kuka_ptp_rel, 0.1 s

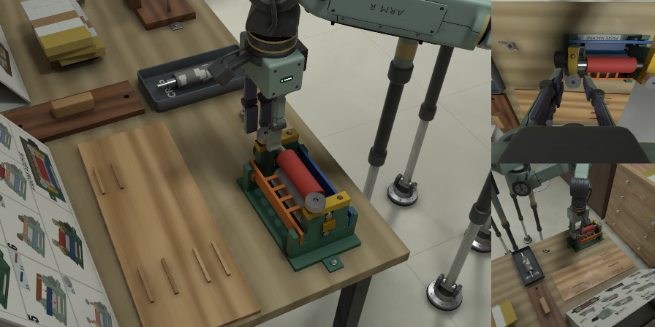R joints -46 112 78 101 66 97 -36, 691 -72 902, 0 0 -100, 39 92 0, 35. Torso joints 529. Camera 1224 328 1514, -54 -44 -72, -65 76 2

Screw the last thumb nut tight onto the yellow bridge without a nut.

PTP_REL {A1 0.03, A2 -0.14, A3 -0.05, A4 -0.03, A5 0.10, A6 0.08, A7 -11.85}
